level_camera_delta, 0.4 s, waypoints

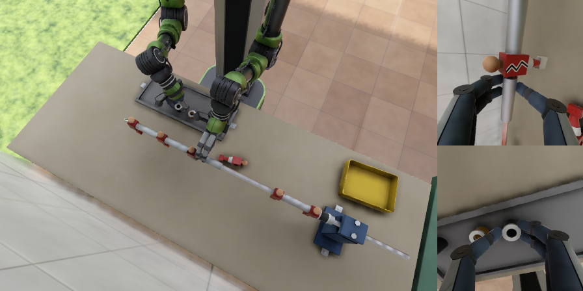R -171 852 490, 0 100 0, -80 0 60, 25, tips 0 -21 145, 12 20 146, -12 22 147. L -56 758 244, -40 47 -79, 21 88 42, 17, tips 0 16 144, 12 -18 146, -12 -18 146. Base. Camera 889, -1 94 35, 100 1 0

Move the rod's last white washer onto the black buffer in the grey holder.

R498492500500500500519t500489500i500511500m500511500 L500500500500500500486t500486495i500510497m500511496 B500500500
